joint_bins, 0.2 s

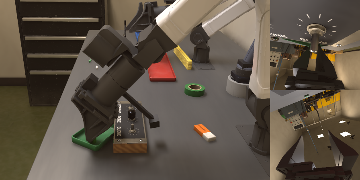R joints -16 -50 172 -25 65 4, 348 -306 126, 98 15 -11, -14 98 12, 75. L joints 3 6 129 4 90 0, 450 277 22, 65 -4 -75, 6 100 -1, 18. Camera 385 849 393, -5 -91 -41, -100 4 2

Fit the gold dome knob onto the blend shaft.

128 128 128 128 128 128 255 128 124 125 137 128 128 27
